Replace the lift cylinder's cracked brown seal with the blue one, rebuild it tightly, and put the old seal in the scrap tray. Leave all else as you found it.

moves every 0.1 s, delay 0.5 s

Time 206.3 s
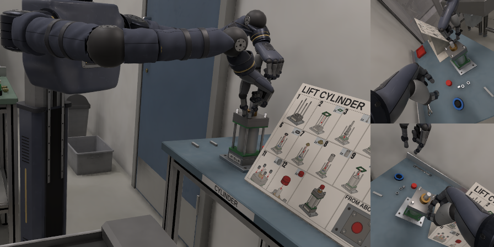C515 R552568534495599513594500535003t514532625i518558626m507544563r490542556l478542551e460526486 L569556588500600500455500589012t515472624i515434626m507457574r490460566l478461559e525536675

R497501501505550495500i498500500m499501505r500499504
R497502502504550495500r500500502l500500502e522500530
R498504502503551494500i499499500m500500502r500500502 Le500501500
R498504502502547494500t500501500m500500501e524504541
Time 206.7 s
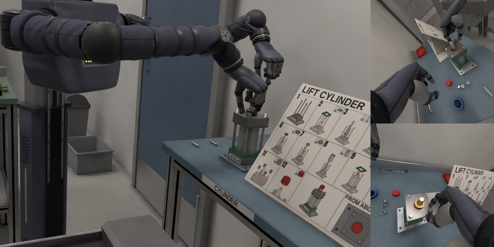C515 R552567534507597523596500472010t515528625i519564626m507543566r490541558l478541552e458525484 L569556588500600500455500589012t515472624i515434626m507457574r490460566l478461559e525535676

R498504502501530496500r500500502l500500502e515503528
Re506497512
hold
Rl501499501
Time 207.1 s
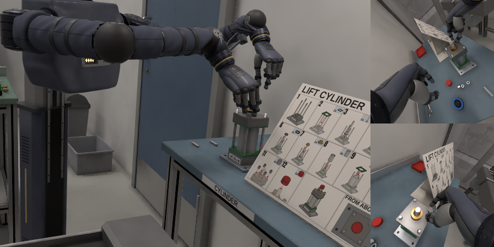C515 R552567534533593516543500410010t515529625i516565626m506544573r490540564l479540557e467525497 L569556588500600500455500589012t515472624i515434626m507457574r490460566l478461559e525535676

hold
hold
Rt500506500i500495500
hold
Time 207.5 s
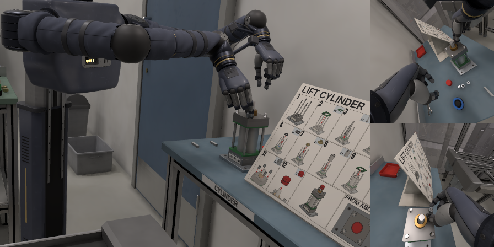C515 R552568535541591504509500400008t515531625i515564625m506544574r490540566l478540559e470526504 L570556588500600500455500589012t515472624i515434626m507457574r490460566l478461559e525536675

Rt500506500i500494500
Rt500506500i500500499
Rt500505498i501495498
Rt501511496i502489496m500500498r500500498l500501498
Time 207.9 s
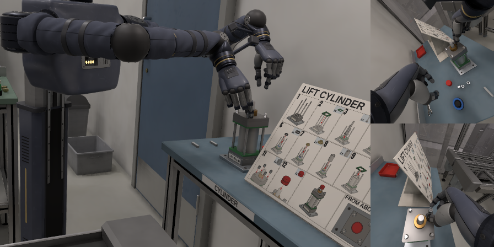C515 R552568534541591504509500400008t515530625i515564625m506544574r490540566l479539560e470526504 L569556588500600500455500589012t515472624i515434626m507457574r490460566l478461559e525536675

Rt502515494i503482494m500500497r500500497l500500497
Rt502516494i503481494m500500497
R500499500499490502500m500500497r500500497l501500497
R501499499499471505500t502517494m500500497r500500497
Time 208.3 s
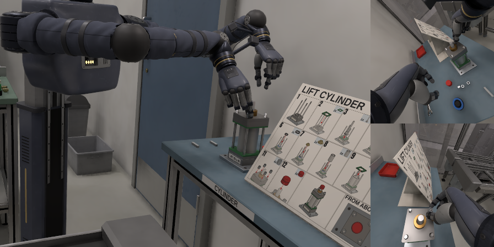C515 R552568534541591504509500400001t515536625i515561626m506544574r491540566l479539560e470526504 L569556588500600500455500589012t515472624i515434626m507457574r490460566l478461559e525536675

R502500498498456506500t502516494i503482493m500500497l501501498
R502500498497447507500m500500497r499500497l500500498e474498461
R503500498496446507500
R503500500495449505500m500500497r500500497l500500498e483496478
